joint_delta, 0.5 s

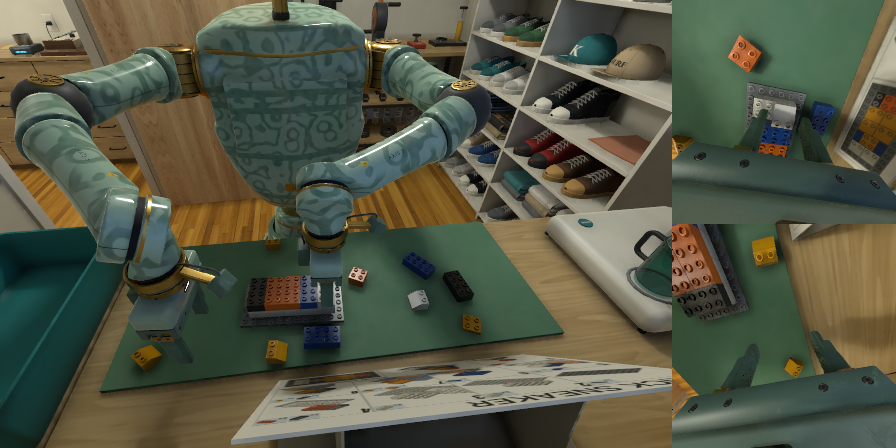R joints 106 23 -107 68 -107 94 -71, 603 -164 934, 0 0 -100, 100 -8 0, 71. L joints 101 15 -101 82 121 -95 0, 529 49 911, 1 0 -100, 100 -8 1, 44. Torso joints 291. Base. Camera 880 21 1366, -75 9 -65, 12 99 0

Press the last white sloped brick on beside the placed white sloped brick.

R499500500499500499500500 L495569525540503468296500
